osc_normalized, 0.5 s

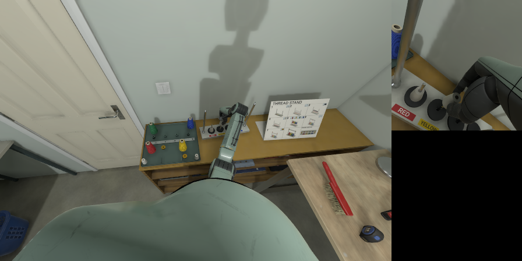R 751 107 129, 1 1 -100, 81 58 1, 10, tips 20 36 148, 21 75 150, 8 54 76, -13 52 68. Base. Head 24 54. Camera 97 30 865, 54 24 -81, 41 -91 0

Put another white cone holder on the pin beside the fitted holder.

[0.000, 0.000, -0.317, 0.000, 0.000, 0.000, 1.00, 0.000, 0.000, 0.000, 0.000, 0.000, 0.000, 0.000, 0.000, 0.000, 0.000, 0.000, 0.000, 0.000, 0.000, 0.000, 0.000, 0.000]
